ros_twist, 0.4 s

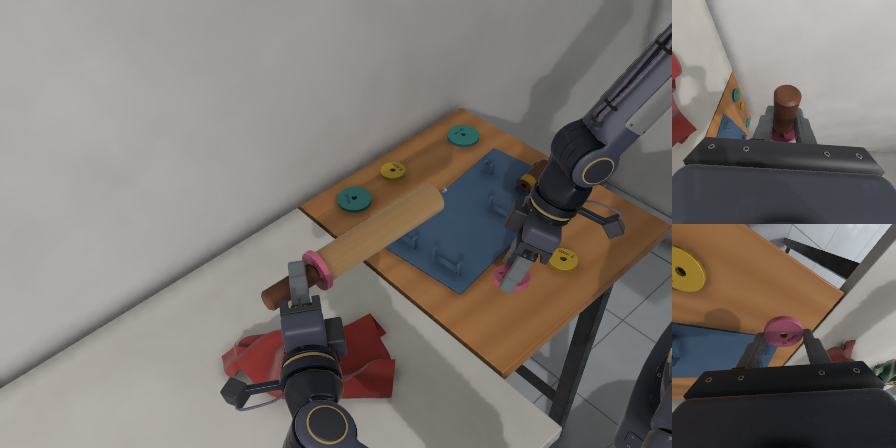R 394 131 74, 14 32 -94, -59 79 18, 55. L 483 444 216, 87 -50 0, 0 0 100, 27. Base. Camera -13 706 869, 59 -39 -71, -61 -79 -7

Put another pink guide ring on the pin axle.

right_twist: {linear: {x: 0.029, y: 0.002, z: 0.050}, angular: {x: 0.33, y: 0.44, z: -0.44}}
right_gripper: {position: 0.045}
left_twist: {linear: {x: 0.000, y: 0.000, z: 0.000}, angular: {x: 0.00, y: 0.00, z: 0.00}}
left_gripper: {position: 0.000}
cmd_vel: {linear: {x: 0.000, y: 0.000}, angular: {z: 0.000}}
